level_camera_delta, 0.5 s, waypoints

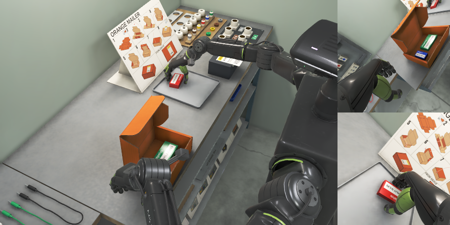R 35 955 1279, 0 100 0, -95 0 32, 67, tips 15 6 125, 21 88 126, 4 88 125, -13 89 122, -28 91 109. L -88 781 539, 1 100 -2, 63 -2 -78, 52, tips 15 -14 124, 21 -80 125, 4 -81 125, -13 -81 122, -27 -83 109. Base. Camera 1797, 0 67 74, 100 0 0

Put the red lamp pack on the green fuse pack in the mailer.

R500500500499498500473t500514500i500486500m500482500r500482500l500483500 L500500499500500500501t500500500i500500500m500500500r500500500l500500500 B500500500
